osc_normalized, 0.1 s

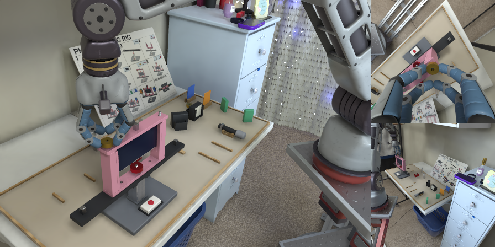R 922 -19 1070, 0 -10 -99, 100 1 0, 19, tips 18 -18 147, 18 17 146, -18 7 143, -18 -7 143. Base. Camera 940 519 1429, -28 -80 -52, -96 28 7

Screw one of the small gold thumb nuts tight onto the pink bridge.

[-0.020, 0.010, 0.000, -0.001, 0.000, -0.327, 0.95, 0.000, 0.000, 0.000, 0.000, 0.000, 0.000, 0.000, 0.000, 0.000, 0.000, 0.000, 0.000, 0.000, 0.000, 0.000]
